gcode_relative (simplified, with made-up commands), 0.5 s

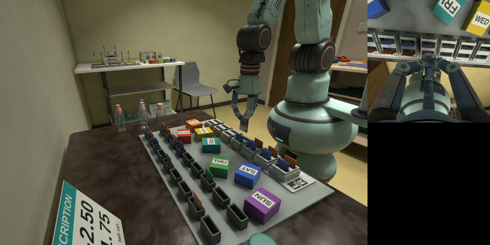R 292 105 127, 1 0 -100, -19 -98 0, 0, tips 0 -7 146, 6 3 146, -9 5 145. Base. Camera 607 656 376, -17 -90 -40, -98 19 -3

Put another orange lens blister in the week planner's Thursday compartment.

G91 G1 X-10.0 Y-0.5 Z-4.8 A-0.1 B0.5 C-5.0 S0.0
